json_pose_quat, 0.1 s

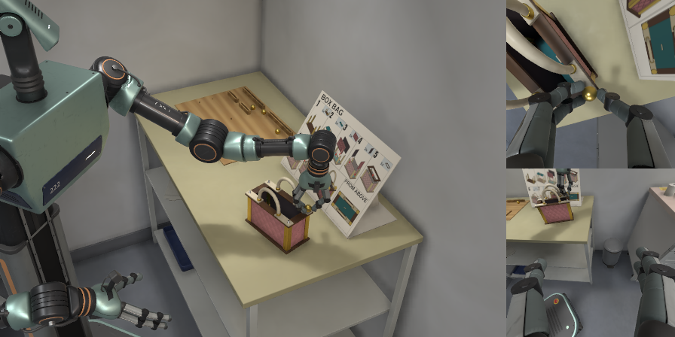R 412 -152 216, 50 71 -50, 82 -58 0, 126, tips 0 -75 146, 12 74 147, -12 74 147. L 622 378 136, -10 4 -99, 91 41 -7, 15, tips 0 17 145, 12 -17 146, -12 -14 145. Base. Camera 942 -820 1251, -30 72 -62, 92 39 1
{"right": {"position": [0.412, -0.152, 0.216], "rotation": [0.231, -0.770, -0.396, -0.444], "gripper": 0.126, "thumb": [0.000, -0.075, 0.146], "index": [0.012, 0.074, 0.147], "middle": [-0.012, 0.074, 0.147]}, "left": {"position": [0.622, 0.378, 0.136], "rotation": [0.053, -0.542, -0.838, 0.009], "gripper": 0.015, "thumb": [0.000, 0.017, 0.145], "index": [0.012, -0.017, 0.146], "middle": [-0.012, -0.014, 0.145]}, "base": [0.000, 0.000, 0.000]}

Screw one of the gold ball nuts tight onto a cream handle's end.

{"right": {"position": [0.411, -0.152, 0.216], "rotation": [0.230, -0.770, -0.397, -0.443]}, "left": {"position": [0.622, 0.378, 0.138], "rotation": [0.061, -0.463, -0.884, 0.003], "gripper": 0.020, "thumb": [0.000, 0.019, 0.145], "index": [0.012, -0.019, 0.146], "middle": [-0.012, -0.018, 0.145]}}
